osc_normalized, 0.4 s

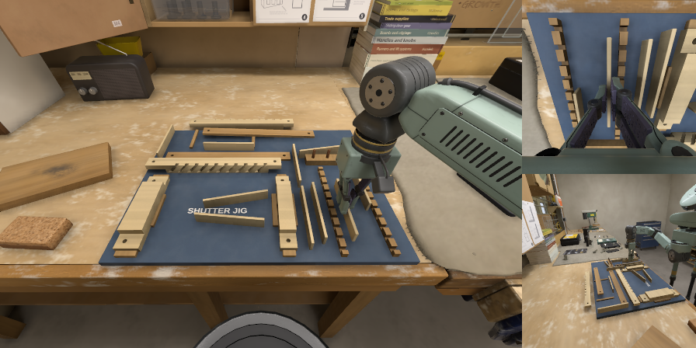R 538 -183 62, 0 0 -100, 0 100 0, 5. Base. Head 0 44. Camera 238 0 431, 72 0 -69, 0 -100 0

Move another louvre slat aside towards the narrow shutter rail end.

[0.004, -0.006, -0.017, 0.000, 0.000, 0.000, 1.00, 0.000, 0.000, 0.000, 0.000, 0.000]
